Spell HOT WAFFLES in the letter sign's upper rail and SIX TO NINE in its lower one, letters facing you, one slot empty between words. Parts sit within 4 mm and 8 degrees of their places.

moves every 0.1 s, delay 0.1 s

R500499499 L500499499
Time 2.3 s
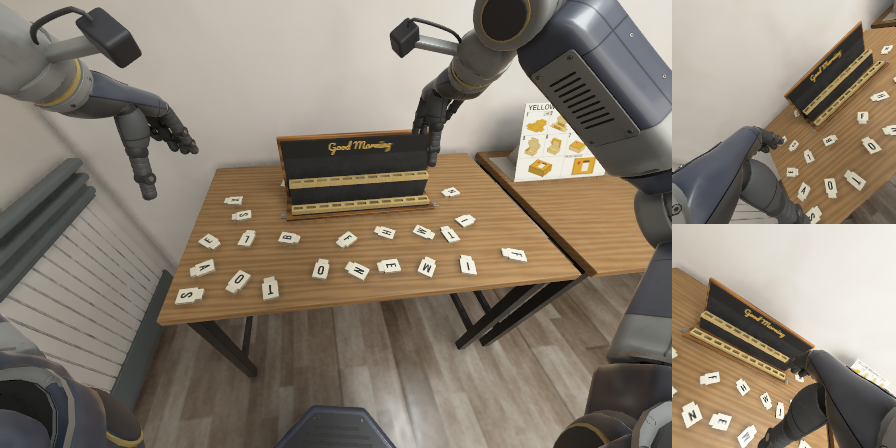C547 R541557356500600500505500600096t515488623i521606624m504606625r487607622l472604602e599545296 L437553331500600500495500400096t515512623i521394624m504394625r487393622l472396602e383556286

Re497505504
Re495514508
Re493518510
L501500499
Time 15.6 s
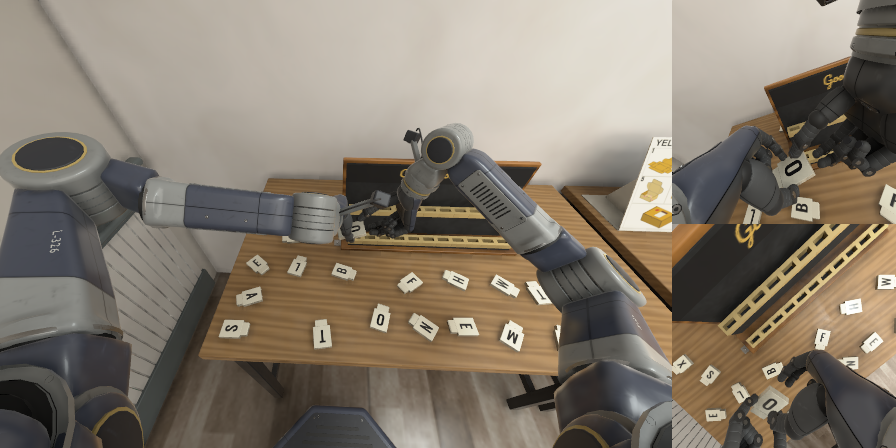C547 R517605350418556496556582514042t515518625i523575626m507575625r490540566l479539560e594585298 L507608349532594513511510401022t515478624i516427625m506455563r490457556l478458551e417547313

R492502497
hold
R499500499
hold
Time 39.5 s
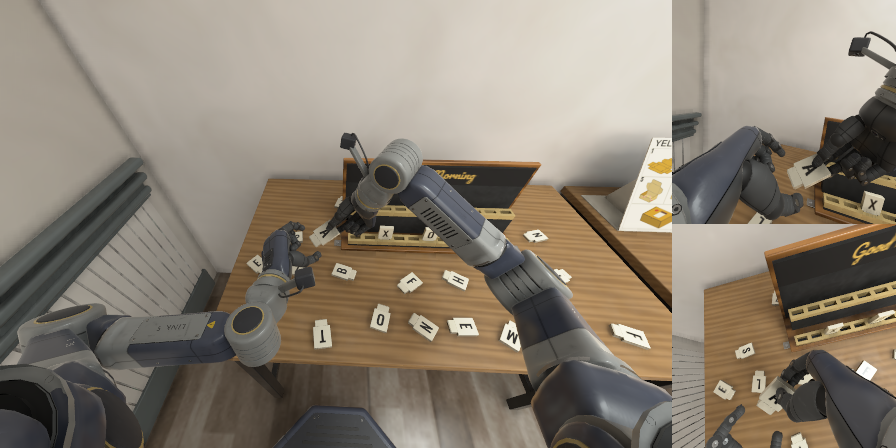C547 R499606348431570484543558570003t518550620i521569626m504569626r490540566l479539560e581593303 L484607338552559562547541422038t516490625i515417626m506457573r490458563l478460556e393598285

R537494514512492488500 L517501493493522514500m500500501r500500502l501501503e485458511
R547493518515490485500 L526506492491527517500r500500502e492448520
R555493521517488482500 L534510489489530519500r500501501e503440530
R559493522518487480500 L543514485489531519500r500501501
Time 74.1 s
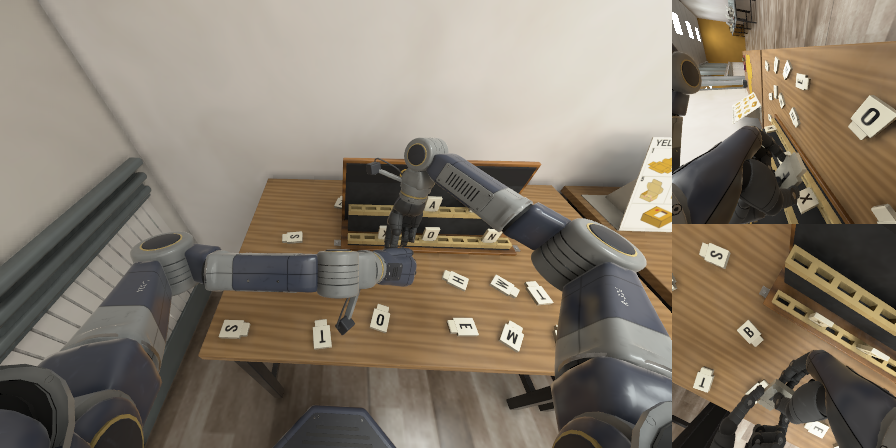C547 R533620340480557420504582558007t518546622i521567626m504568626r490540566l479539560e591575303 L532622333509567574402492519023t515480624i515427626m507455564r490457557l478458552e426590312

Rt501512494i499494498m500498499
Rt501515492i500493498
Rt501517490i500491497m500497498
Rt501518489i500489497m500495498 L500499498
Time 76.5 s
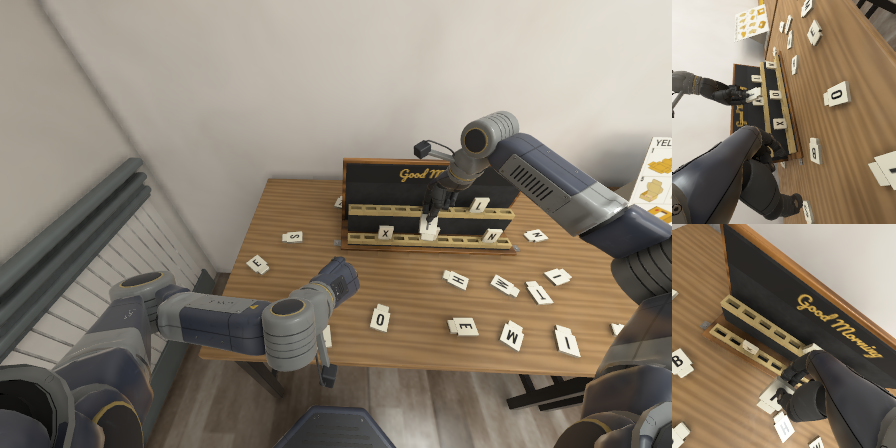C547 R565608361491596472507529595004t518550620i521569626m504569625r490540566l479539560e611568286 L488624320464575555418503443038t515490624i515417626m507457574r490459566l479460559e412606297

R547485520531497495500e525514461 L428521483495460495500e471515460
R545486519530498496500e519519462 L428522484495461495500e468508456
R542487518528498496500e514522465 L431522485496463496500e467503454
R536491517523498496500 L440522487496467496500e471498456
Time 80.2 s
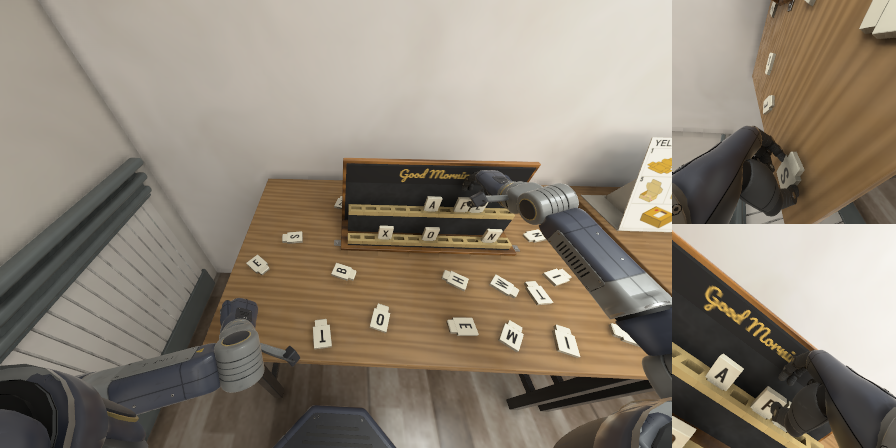C547 R594613383500591540501460591040t516524624i523578626m505580625r490540566l479539560e617591265 L438653308447585502497500400022t515479624i515427625m507457569r491459561l479460556e388607261

R465499487496498501500t499495501i501497500e499498505 L500491499m500500497r499500497l500500498
R452501482493498501500e496499511 L502483500500501501500m500500497l500499498
R439502478490497501500m501499500e493497519 L509478503500505503500t500493499m500500497r500499497l500499498
R431502476486496502500t500499500e490491529 L519475506500511504500
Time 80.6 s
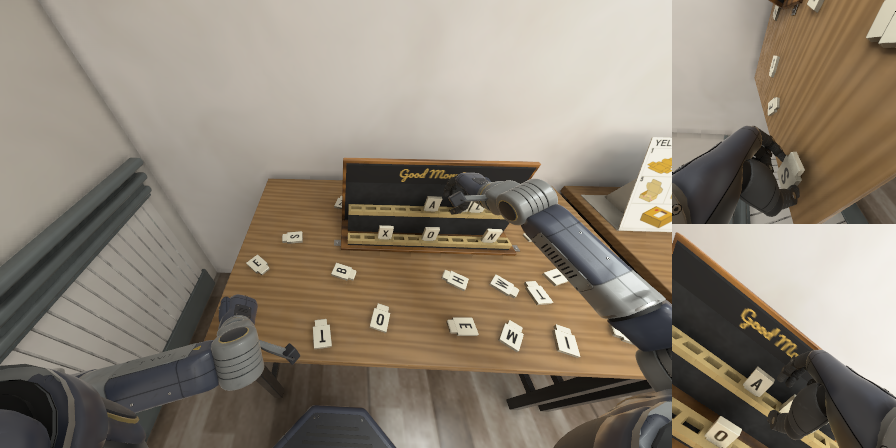C547 R573613376497595531499469595042t515519625i524575626m506576625r490540566l479539560e615590269 L440646309446584503493500400023t515479624i515427625m507457565r490459558l478459553e390608264

R429502475483495502500e485486538 L532477512501518507500m500499499l500499499
R429503476480494502500e479483544 L545480517501524511500m500499499r499499499
R433503478477492503500e473482546 L556480520501530513500
R439502480475492503500e467483544 L563480523501535514500t500491499i501509499r500499499e542495554
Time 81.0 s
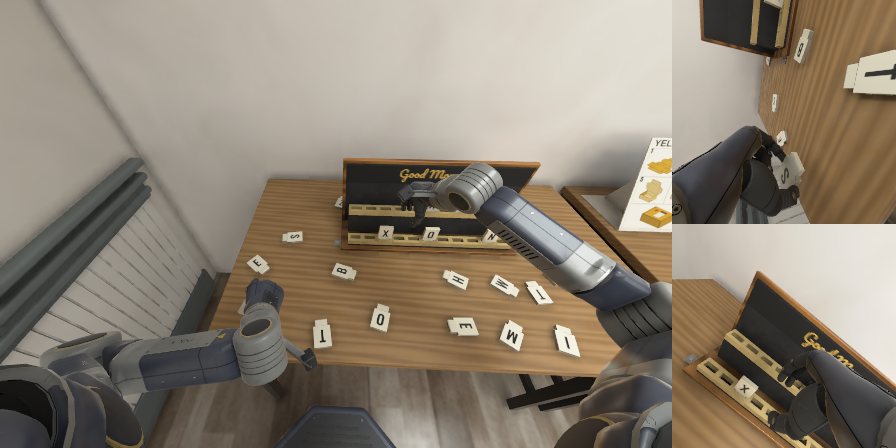C547 R542615364492600501490499600042t515518625i524575626m507576625r490540566l479539560e607583287 L459636317439575525459497409023t515479624i515427625m507456564r490458557l478458552e403612283

R445502483473491504500e462485542 L565481524501537515500t500489498i501511498r500499499l500500499e540486552
R450503485470491504500 L564482524501537515500t501487498i502513498m500499499e537479546
R457503487470490504500 L563484524501536515500t501486497i502514497e532474539
R464502490471490504500 L561486524501535514500t502484497i502516497e527471533
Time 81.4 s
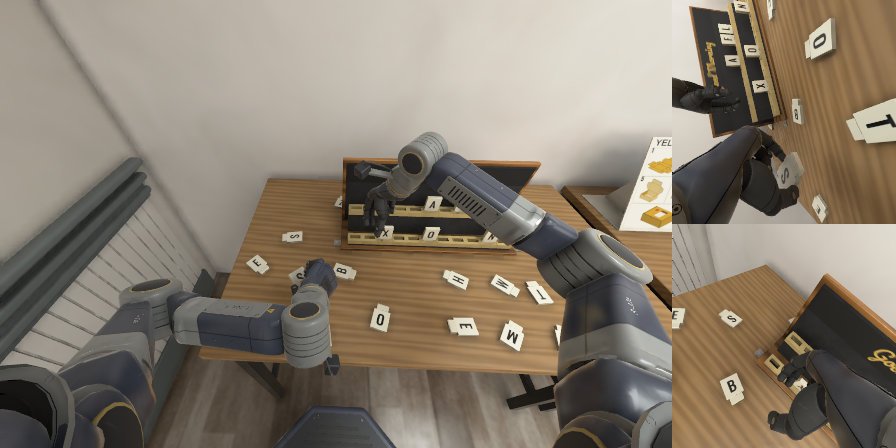C547 R519616356490589456476540588042t515518625i524575626m507576625r490540566l479539560e589578304 L488628329446560558419482444023t515479624i516427625m507455563r490457556l478458551e421604303

R473503492474492504500 L552489521501531512500t501483496i501517496
R480503493478494503500 L542492517501525509500
R488504490484495502500 L528494511500518506500
R493506486490496502500 L516496507500511503500
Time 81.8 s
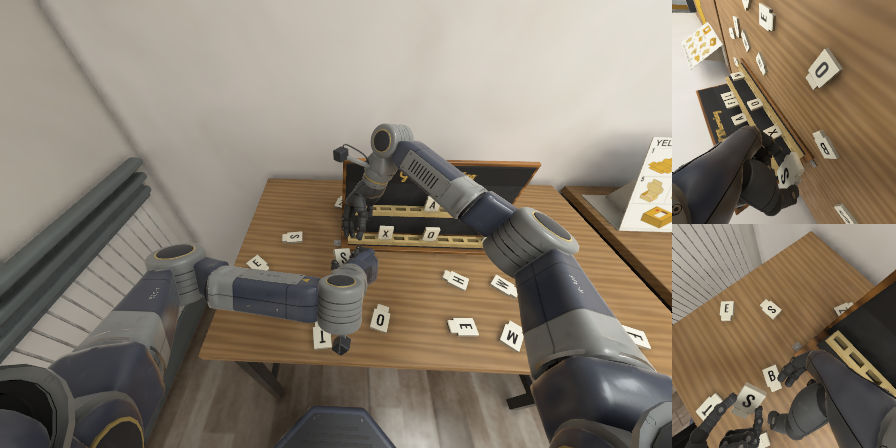C547 R510617351492569428465566566042t515518625i524575626m507576625r490540566l479539560e573577311 L508624337463553576408468477023t515479624i515427625m507455563r490457556l478458551e430595311

R498507484495499501500 L507498503500505501500
R500506484498500500500 Lt501486497i502514497
R501505488 Lt501492499i502509499
R501503492 Lt500493499i501507499
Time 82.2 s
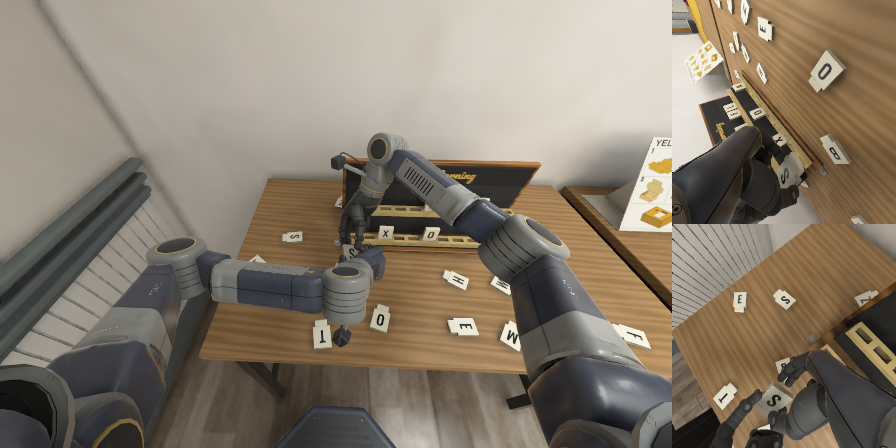C547 R509620345493565424463569562042t515518625i524575626m507576625r490540566l479539560e574580310 L510623338465552578407467481023t515479624i515427625m507455563r490457556l478458551e430593312

hold
R500500498 Lm500501501
Lt501493499
hold
Rt501508500i497493500m497493500
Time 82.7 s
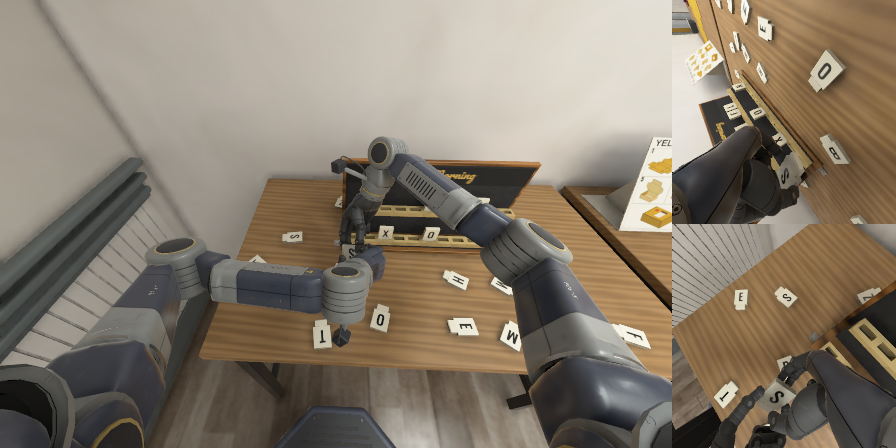C547 R510620344493565424463569562042t515518625i524575626m507576625r490540566l479539560e575581309 L510624338465553578407467481023t515479624i515427625m507456564r490457556l478458551e430593312

Rt502520500i497491500m497492500
Rt503524497
Rt503524495
Ri500498500
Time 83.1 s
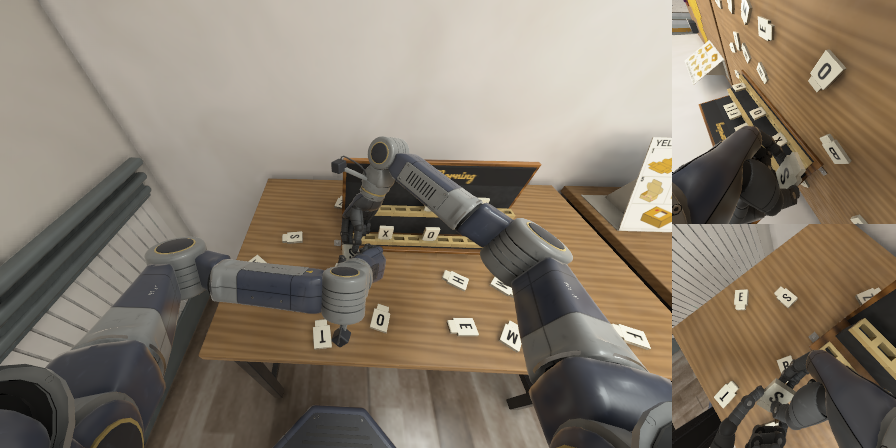C547 R510620344493565424463569562013t517540623i521567626m504568625r490540566l479539560e575581309 L510624338465553578407467481023t515479624i515427625m507456564r490457556l478458551e430593312

Ri500497499
Rt501509497i500495499m501498500
Rt501513495i500493498m501497499
Rt501516493i500492498m501496499
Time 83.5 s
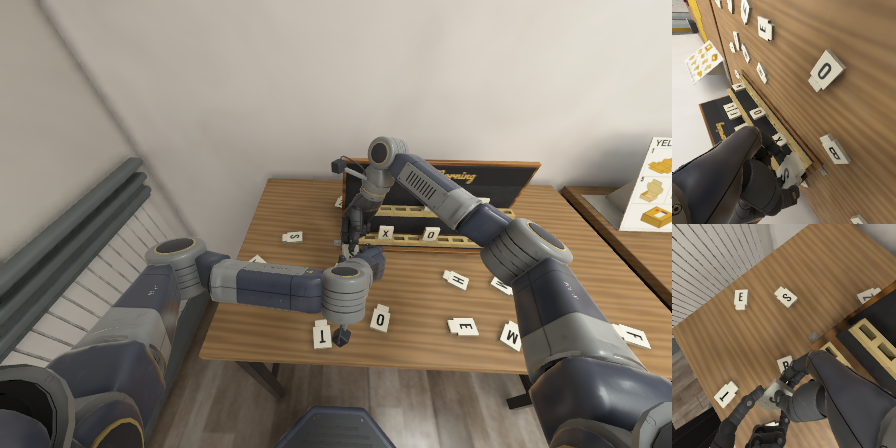C547 R510620344493565424463569562006t519547622i521568626m504569626r490540566l479539560e575581309 L510624338465553578407467481023t515480624i515427625m507456564r490457556l478458551e430593312

Rt500517491i500490497m500495498
Rt500519489i500488496m500494497
Rt500519488i499487496m499492497
hold
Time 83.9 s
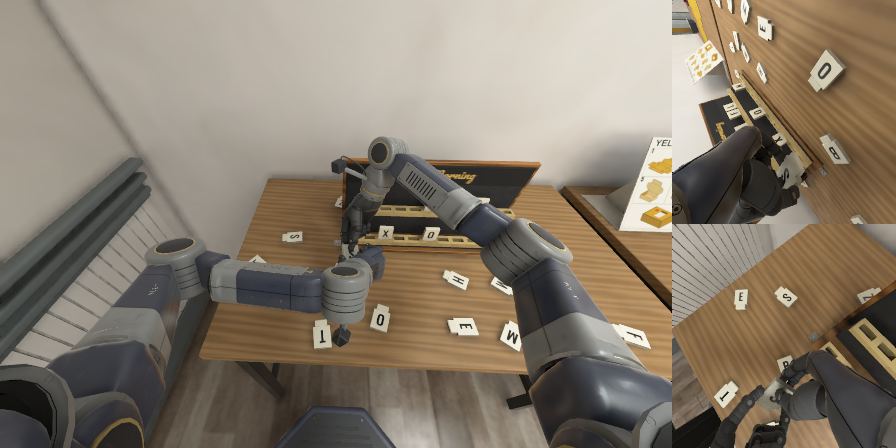C547 R510620344493565424463569562004t518550621i522569626m504569625r490540566l479539560e575581309 L510624338465553578407467481023t515480624i515427625m507456564r490457556l478458551e429593312

Lt500494499i501506499
R500499500 Lt500498500i500502500
R500498500 L500499499t500501500i500499500
L500498499t500502500i500498500
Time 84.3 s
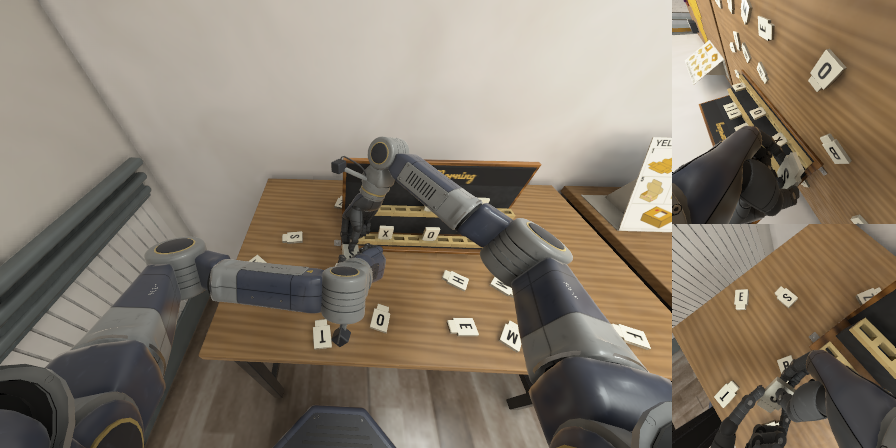C547 R510620344493565424463569562004t517550620i521569626m503569625r490540566l479539560e575581309 L510624338465553578407467481024t514480624i514426626m507456564r490457556l478458551e429593312

R500497500 L500497498t500503500i500497500
R499496502 L501495497t501504500i500496500
R499495505 L502492497t501508500i501492500m500501505r500500503l501502504
R499495509 L504489495m500501507r500501504l500501503
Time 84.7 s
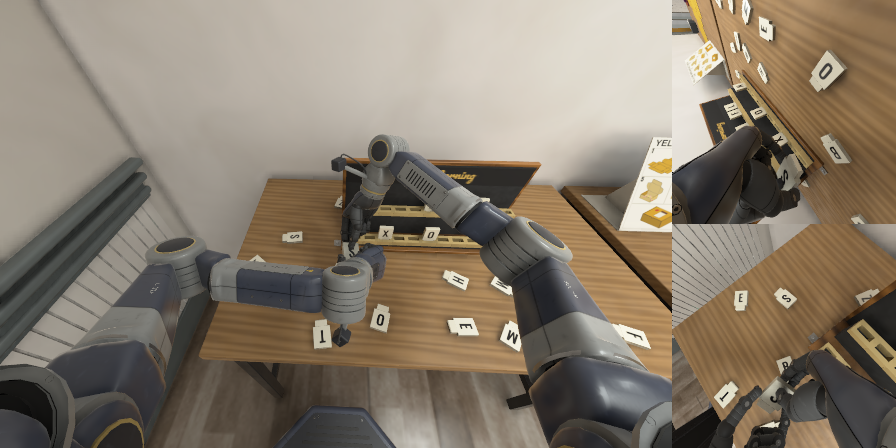C547 R509619346493565424463569563004t518550620i521569626m503569625r490540566l479539560e574580310 L510622337465553578407467481030t515484624i514422626m507456564r490457556l478458551e430593313

R499495511501500500500 L505487493i500496500m500501507r500502507l501502505
R500495510505501499500 L501491489499500499500m500500505l500500503
R501496507510503498500 L495498484497500498500m500500503r500499503l500500503
R503497506516505498500e519497495 L488506479494499497500m500499502r500500502l500500502e488506494
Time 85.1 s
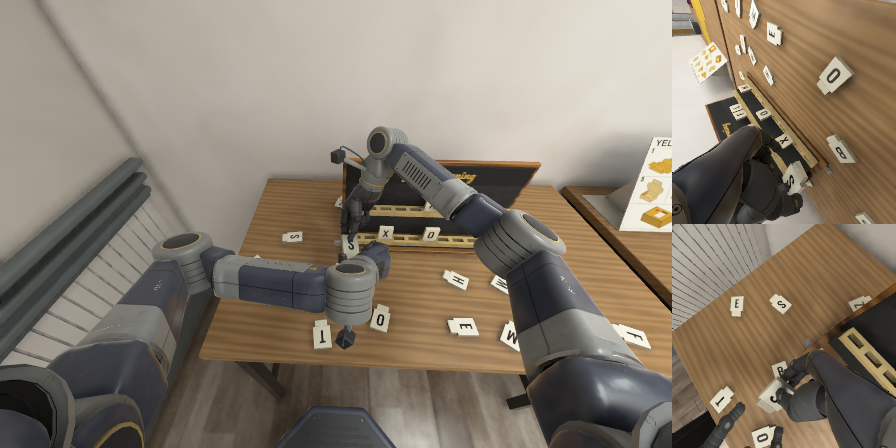C547 R509617351492569428464566566004t518550620i521569626m503569625r490540566l479539560e573578310 L511618334466554577407468482038t515490624i515416626m507457572r490459563l478460557e432593313

R504497506522507497500e526498491 L482512474491499496500r500500502
R504497507528509496500e528500489 L478516470487498494500l501500501
R504497508531510495500e528501487 L476518469482498492500r500501501l501500501
R504497508532510495500e523501488 L477519472478498490500
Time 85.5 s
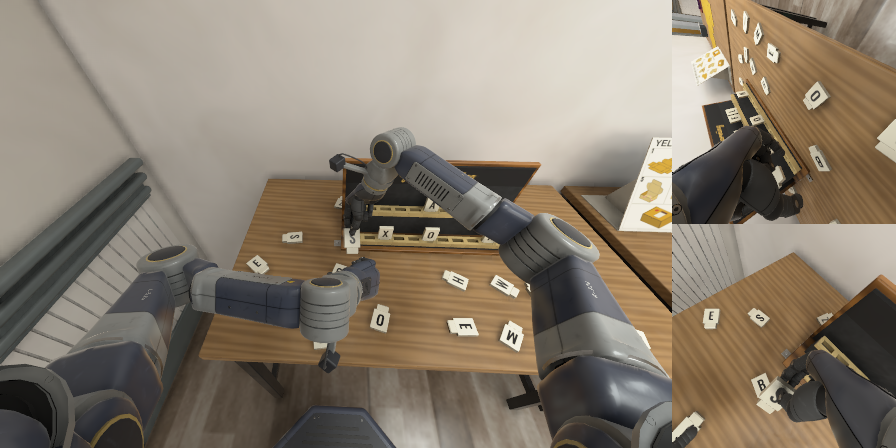C547 R511617356490591459477538589004t518550620i521569626m503569625r490540566l479539560e585577306 L503625322470569566405473485039t515490624i515416626m507456574r490459565l478460558e420600306

R503498508532510495500e517502490 L478518475475497488500l500501501
R503499508532510496500e512505492 L481517478472497487500
R503500508531509496500e507508494 L484517483471497486500
R503501510527508496500e501509497 L487517488472497487500
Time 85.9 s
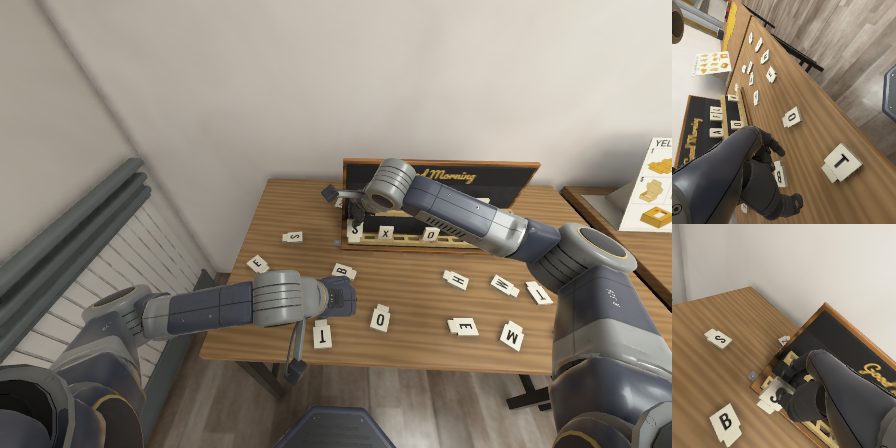C547 R513617362495600508493492599004t518550620i521569626m503569625r490540566l479539560e591579302 L494634310483593532402486490039t515490624i515416626m507456574r490460566l478461560e403608287

R503502512522507497500 L490517492474497488500
R502505513515505498500 L493517495480497490500
R501507514509502498500 L496516497486498493500
R502505512504501499500 L498512498492499497500
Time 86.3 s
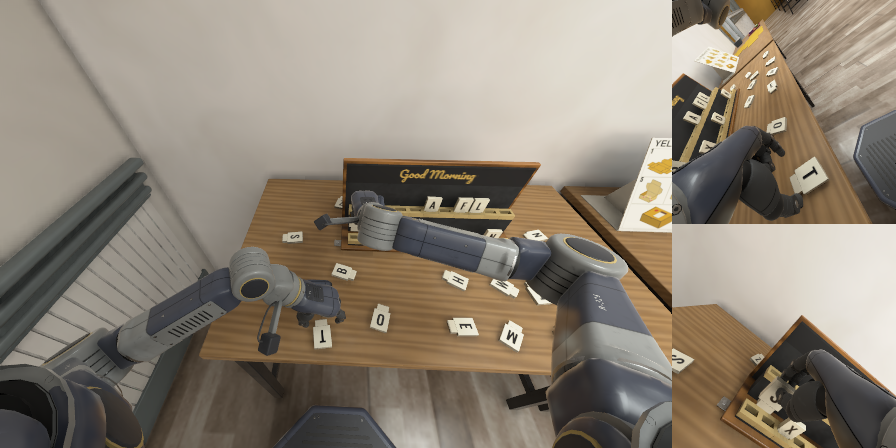C547 R514619368501593536500464593003t518550620i521569626m503569625r490540566l479539560e590583302 L491642306499600498401499488039t515490624i515416626m507456574r490460566l478461560e399613274

R502503507 L500507499497500499500
R501501503 L500503499
hold
hold
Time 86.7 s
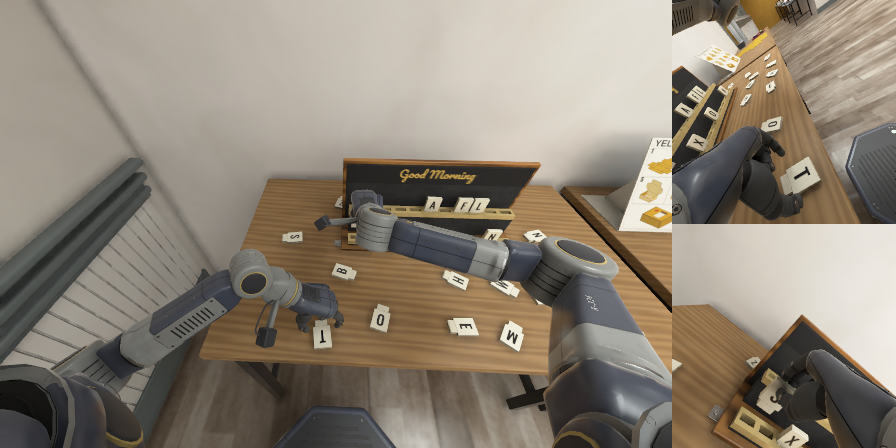C547 R515620372501593538501462593003t518550620i521569626m503569625r490540566l479539560e589584302 L490645306501600493401500488039t515490624i515416626m507456574r490460566l478461560e399614273

R501504500501499500500 L500502499
R501509502 L500505498
R501516502501499500500e500505498 L500508498
R500521501e500508497 L500510499
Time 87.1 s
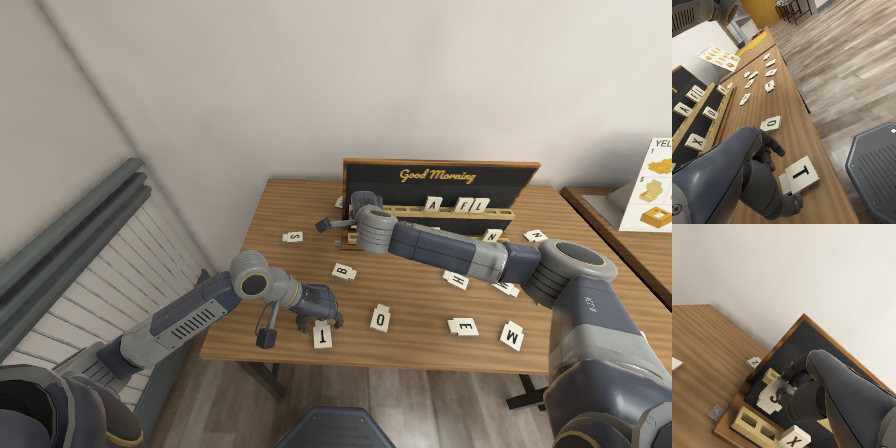C547 R515623373501592539500461592003t518550620i521569626m503569625r490540566l479539560e589586301 L490646305501600493401500488039t515490624i515416626m507456574r490460566l478461560e399614271

R501523500e500511496 L500510499
R501521499e498511497 L500509499
R500518499e498509497 L500508498
R500515499e498508497 L500506499
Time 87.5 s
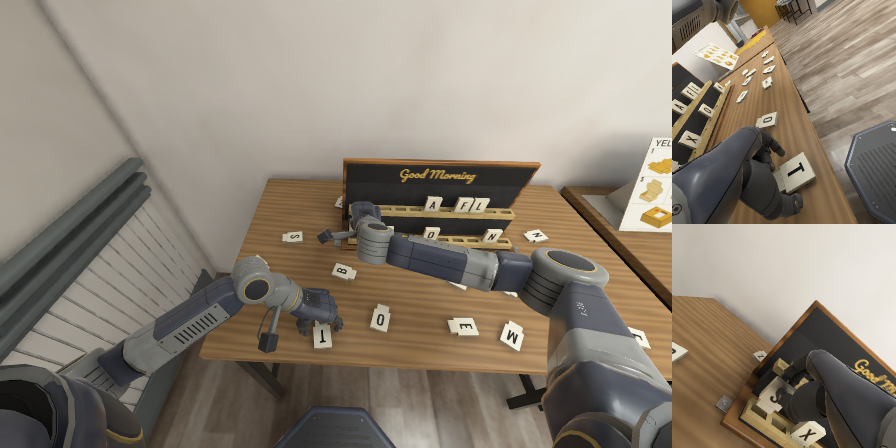C547 R515633373501592539499461592003t518550620i521569626m503569625r490540566l479539560e588590300 L490651305501600493401500488039t515490624i515416626m507456574r490460566l478461560e399615269

R500513499e499506498 L500504499
R500510499 L500503499
hold
hold
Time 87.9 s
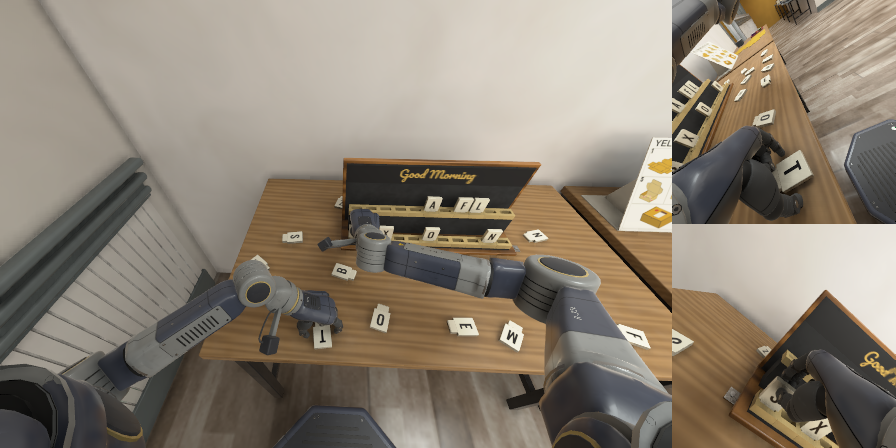C547 R515638373501592540499460592003t518551620i521569626m503569625r490540566l479539560e588592299 L490653305501600493401500488039t515490624i515416626m507456574r490460566l478461560e399616269

Rt498500500i500497500m501499500 Lt500496500i500504500
R500500499t499500500i500499500 Lt500488500i500512500
R500499499t500499500i500501500m500501500
R500497499t500499500i500501500m499502500 Lt500497500i501503500
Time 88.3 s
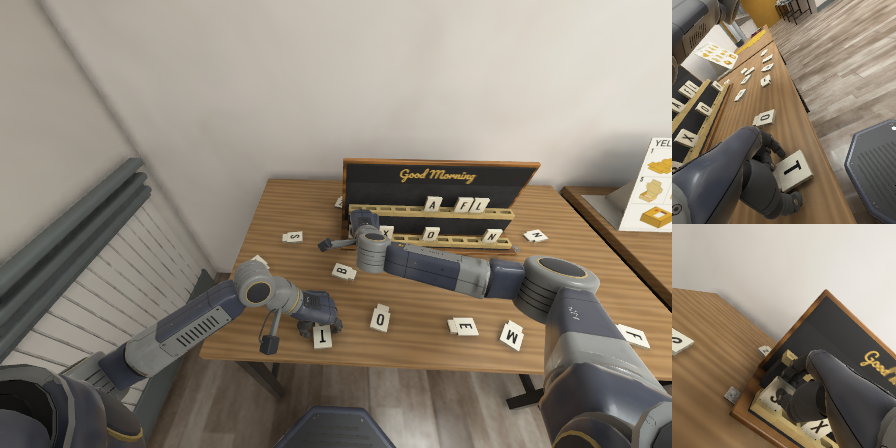C547 R515638373501592539499461592006t517549620i521571626m504570626r490540566l479539560e588592299 L490653306501600493401500488028t515483624i515423626m507456574r490460566l478461560e399616269

R500491499t500498500i500503500m499503500 Lt500491498i501510498m500500498r500499498l501499498
R500485500t500497500i500504500m499504500 Lt501485497i502516497m500500497r500500497
R501482499t499477503i501510499m501509499 Lt501484496i502517496m500500497r500500497l501500497
R501483499500500501500t498475504i502506500m502506500 Lt501484497i502518496m500500497r500500497l500500498
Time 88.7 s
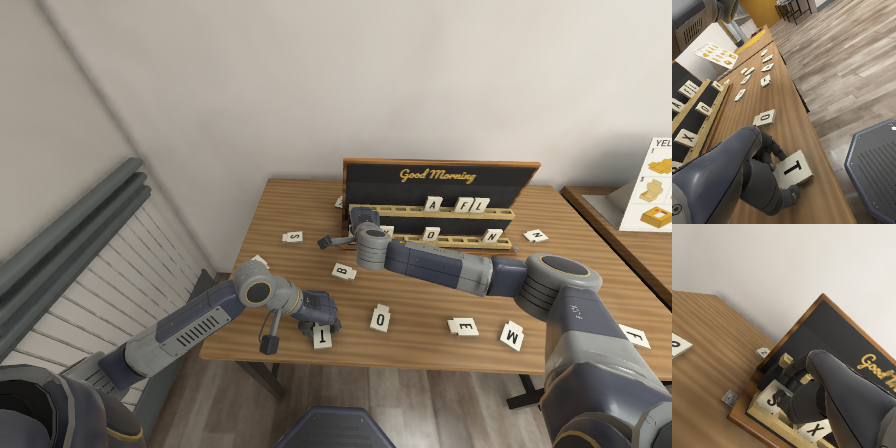C547 R515634373501592539499461592014t517545620i521575626m503574626r490540566l479539560e589590300 L490653305501600493401500488022t515479624i515427625m507456571r490460564l479460558e399616269

R501488499497503503500t498479503i502501500m503501500e500493503 Lt501484497m500500497r500500497l500500498
R501492499494507506500t499490501i502496500m502497500e495495505 L500498499m500500497r500500497l501500498
R501495498490511510500t500495501 L500491499t501483496m500500497r500500497l501499498
R502495498486515514500t500497500m501498500 L500482500500499500500
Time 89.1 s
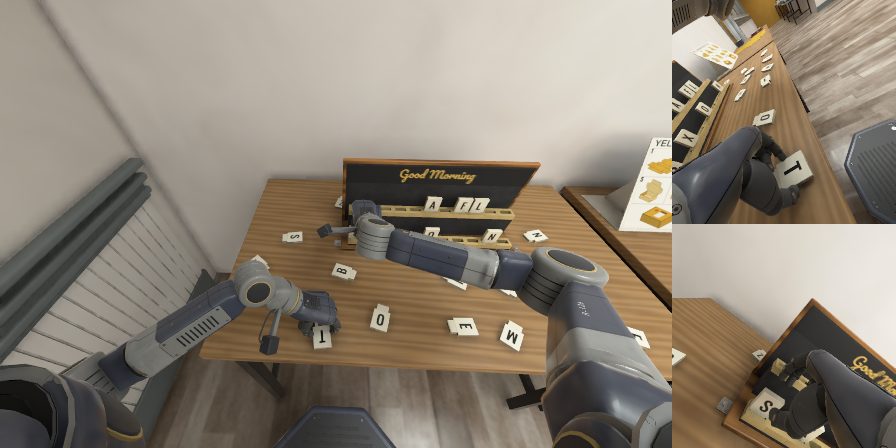C547 R515629373497594533509467594041t515521624i523577626m506577625r490540566l479539560e588589301 L490652305501600493401500488022t515479624i515428625m507456568r490460560l479460555e399616269

R504493497483519517500i500499500 L502476504500496499500m500500497r500499497l500500498
R505492495480522520500 L504473508500491498500
R506491493478524522500e492502503 L506474514499484497500m500500497l500499498
R506489490477525523500e494501503 L507475520498479496500
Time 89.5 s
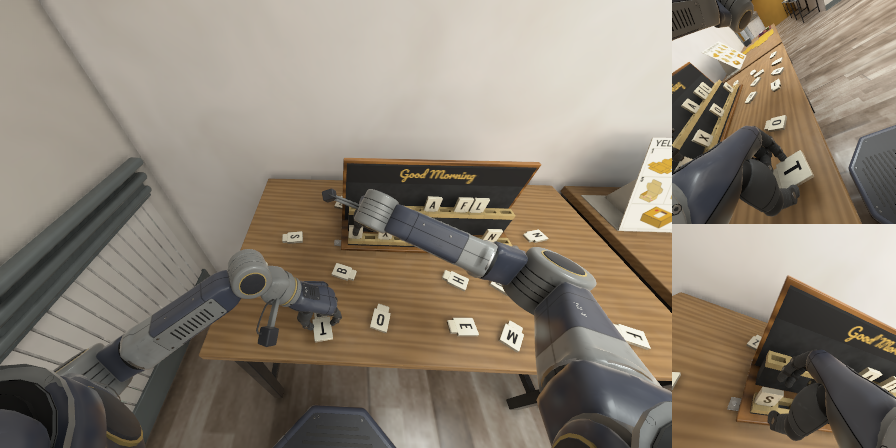C547 R516626370476596510543501590042t515519624i524576626m506575626r490540566l479539560e584591302 L491641308504600493403502478022t515479624i515428625m507456564r490459557l479460552e400615273

R507486489477525522500e496503501 L510473526498473495500m500499499r499499499l500499499
R507486487478523521500e498504499 L512470530498468494500
R507485485481521519500 L512469533498465493500
R508484484482519517500 L512470533498464493500r500498499
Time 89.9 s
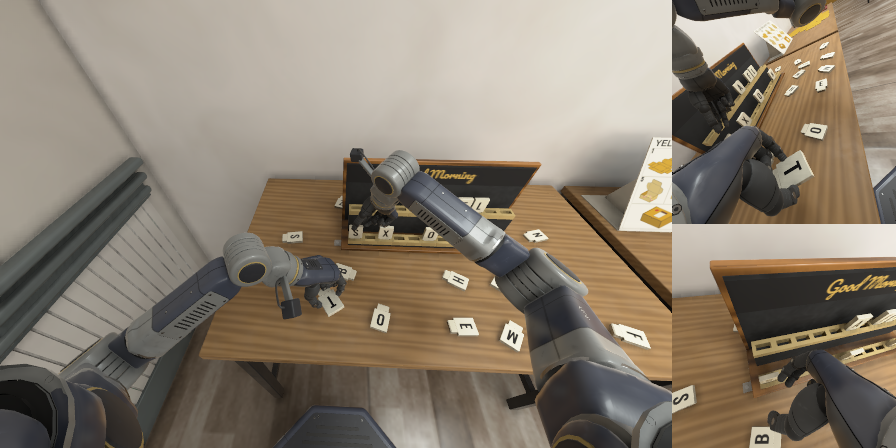C547 R517620364445583494564547562042t515518624i524575626m506575626r490540566l479539560e584593301 L496629321515599493422508438023t515479624i515428625m507455563r490458556l478459551e406616280

R508482483484517516500 L513472533498464493500
R507481482486516514500 L513473533499464493500e526491534
R507481481488513511500e509499495 L513475532499465494500e528487536
R506482482490510509500e514493495 L512478530498467494500e531486533
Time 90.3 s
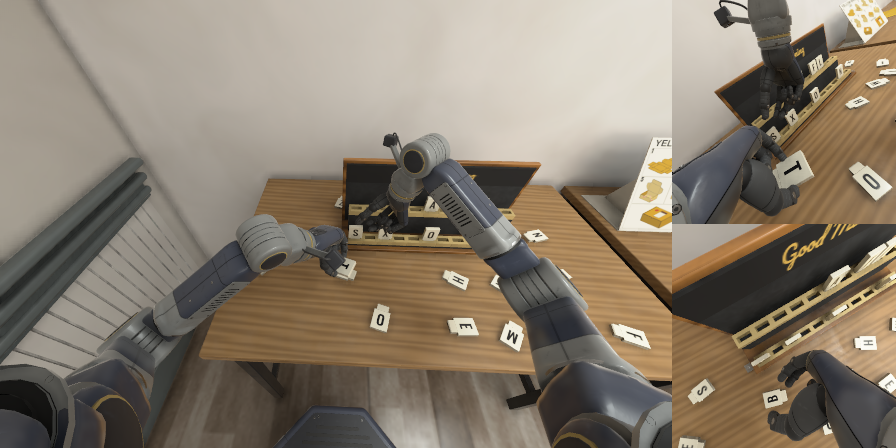C547 R520611357425566494562573531042t515518624i524575626m506575626r490540566l479539560e586595299 L502616336527596502467511406023t515479624i515428625m507455563r490457556l478459551e418612294

R504484485493507507500e515491496 L510482524499472495500e529487526
R502488487495505505500e513491497 L508486518499478496500e524489520
R496492489496503504500e508492499 L505491512500485497500
R490496492498502502500e503494501 L502495507500492499500
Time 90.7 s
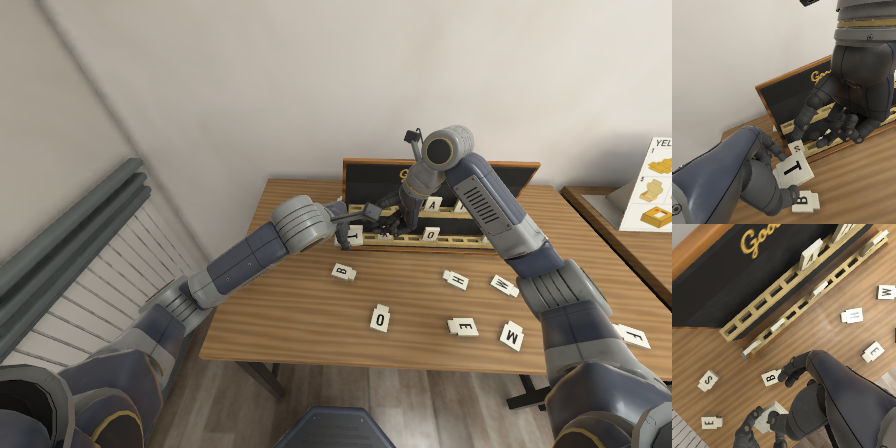C547 R521605351418558496557581516042t515518624i524575626m506575626r490540566l479539560e591591297 L507609347532594511506510401023t515479624i515428625m507455563r490457556l478459551e428608303

R486500495499501501500e500493503 L500498503500496499500
R484503497e497496504
R487503498
R492502498
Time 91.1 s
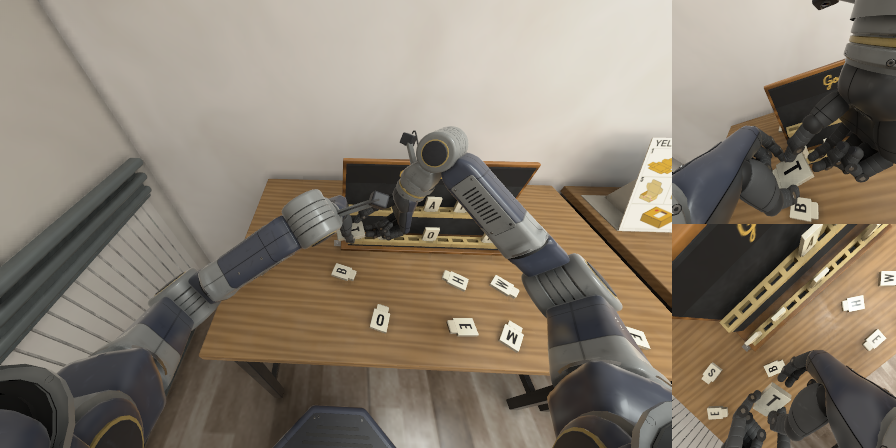C547 R515606349417556496555582514042t515518624i524575626m506575626r490540566l479539560e591590299 L507609349533594513512510401023t515479624i515428625m507455563r490457556l478459551e430608304

R496501499
hold
hold
Rt501508500i497493500m498493500
Rt502519500i497492500
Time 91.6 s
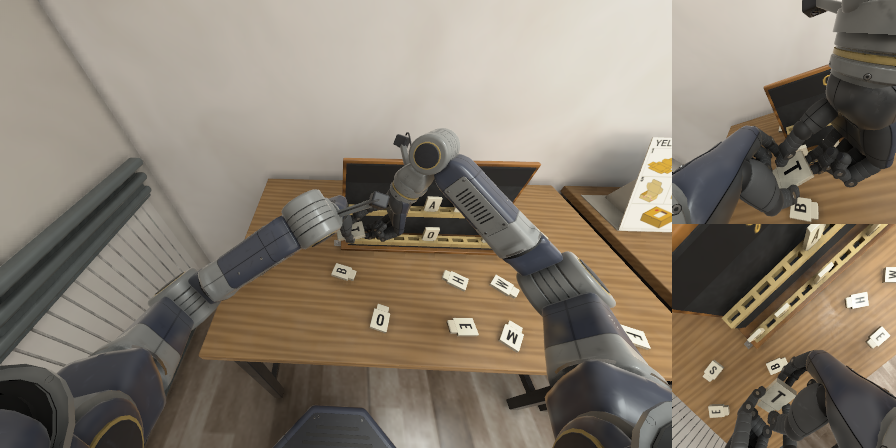C547 R513606349417556496555582514041t515519624i523575626m506575626r490540566l479539560e590590299 L507608348533594513511510401023t515479624i515428625m507455563r490457556l478459551e430607304

Rt502523498
Rt503524496 L500499499
Ri500498500
Ri501498499
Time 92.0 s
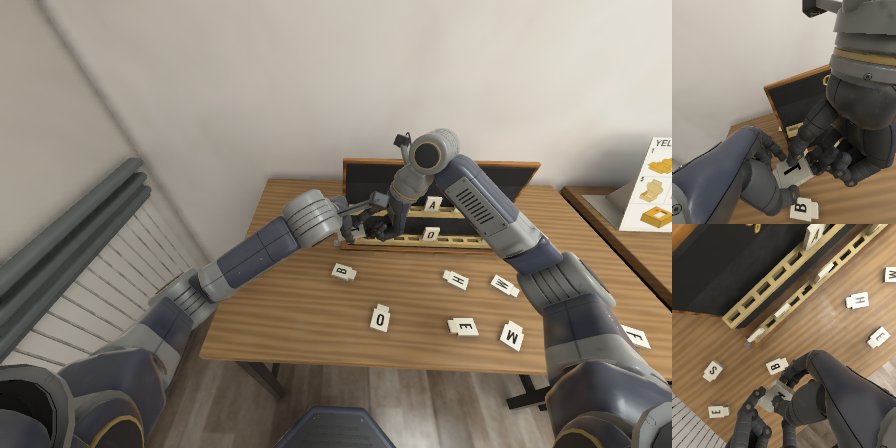C547 R513606349417556496555582514008t518545622i521568626m504569626r490540566l479539560e590590299 L507608348533594513511510401023t515479624i515428625m507455563r490457556l478459551e430607304

Rt501508497i501496499
Rt501511494i501495498m499499499
Rt501513492i500494498
Rt500515491i499493498m499498498
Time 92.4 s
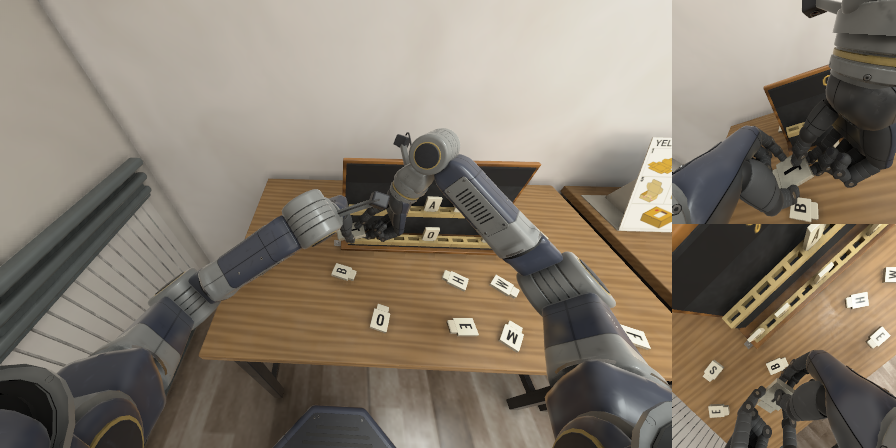C547 R513606349417556496555582514006t519549621i522569625m504570626r490540566l479539560e590590299 L507608349533594513511510401023t515479624i515428625m507455563r490457556l478459551e430607304

Rt500516490i498491498m499496498
Rt500516491i498488498m500495498
Lt500487498i502513498
Lt500496499i501504499
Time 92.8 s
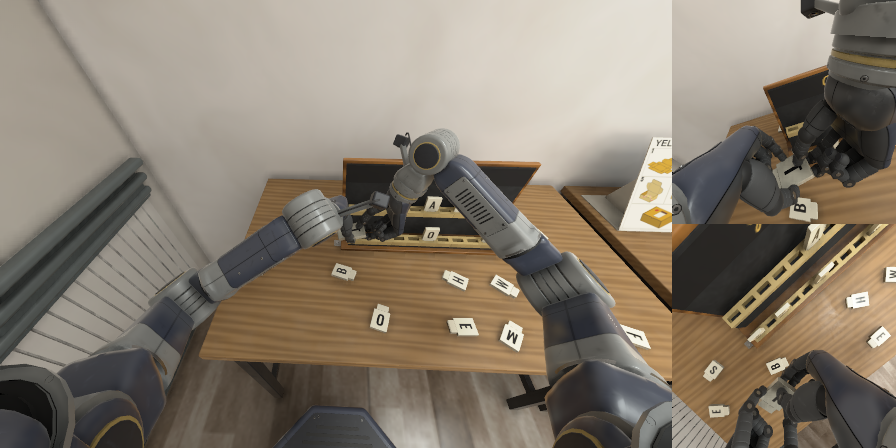C547 R513606349417556496555582514004t517551619i520570626m503570625r490540566l479539560e590590299 L508608348533594513511510401023t516479624i515428625m507455563r490457556l478459551e430607304

R500498498 L499498499t500501500i500499500
R500497498 L499498499t500502500i499498500
R501497499 L499497499t500503500i500497500
R503497499 L498495499t500503500i500496500
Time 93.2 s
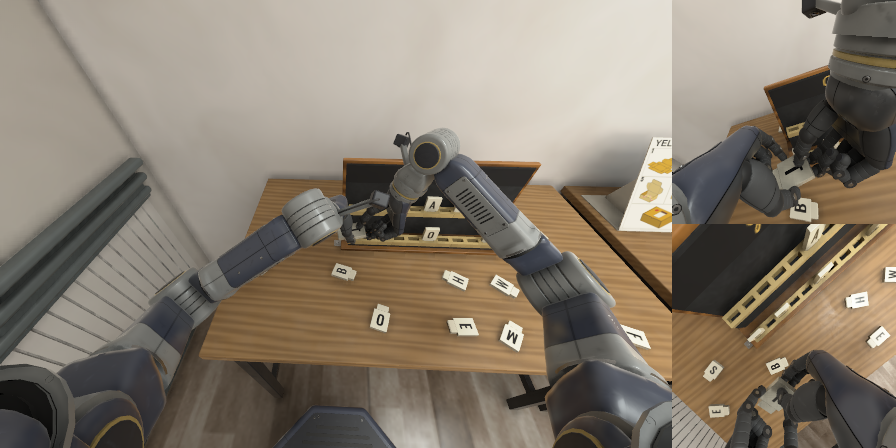C547 R513606349417556496555582514004t517551619i520570626m503570625r490540566l479539560e590590299 L507608348532594513511510401026t516482624i515426625m507455563r490457556l478459551e430607304

R507496499 L498491498t499508500i500492500m500501505r500502504l500500503
R511495500 L497487497m500501506l500501503
R513496500501499499500 L496486497500500501500m500500506r500502507l501502506
R513498501503497497500 L496488498t500501500m500500506r500500504
